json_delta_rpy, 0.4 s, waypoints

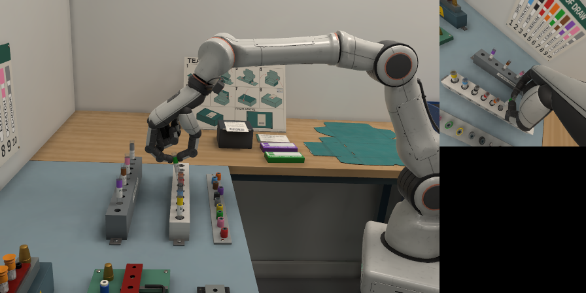R 682 243 107, -12 -6 -99, 91 39 -13, 0, tips 25 51 154, 26 80 156, 9 64 89, -14 60 80, -31 59 73. Camera 268 1184 514, 29 -90 -33, -95 -32 6

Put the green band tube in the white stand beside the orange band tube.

{"arm": {"position": {"x": -9.3, "y": -3.4, "z": -4.3}, "rotation": {"roll": 2.9, "pitch": -6.1, "yaw": -0.2}, "thumb": {"thumb_x": 0.9, "thumb_y": 6.6, "thumb_z": -2.7}, "index": {"index_x": 1.1, "index_y": -6.7, "index_z": -3.1}, "middle": {"middle_x": 0.0, "middle_y": 0.1, "middle_z": 0.0}, "ring": {"ring_x": -0.2, "ring_y": 0.3, "ring_z": -0.5}, "little": {"little_x": 0.8, "little_y": -0.4, "little_z": 0.0}}}
